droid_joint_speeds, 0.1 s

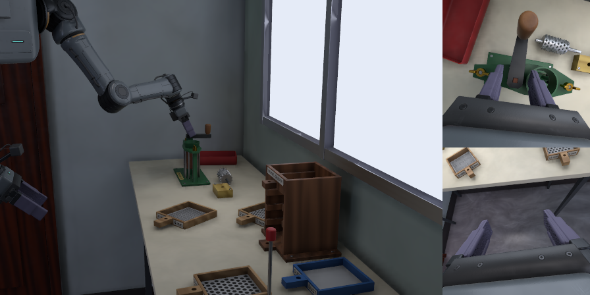R joints 22 46 -46 94 -38 -8 -141, 503 -147 990, 39 63 -67, 85 -52 0, 94. L joints 29 12 89 87 50 -74 87, 190 755 994, 26 34 -91, 79 -61 0, 46. Torso joints 629. Base. Camera 1559 -746 1408, -61 76 -23, 78 62 0

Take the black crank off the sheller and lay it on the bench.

[0.00, 0.00, 0.00, 0.02, -0.01, -0.01, 0.01, 0.00, -0.02, 0.05, -0.02, -0.06, 0.08, -0.02, -0.05, 0.93, -0.007, 0.000, 0.000, 0.00]
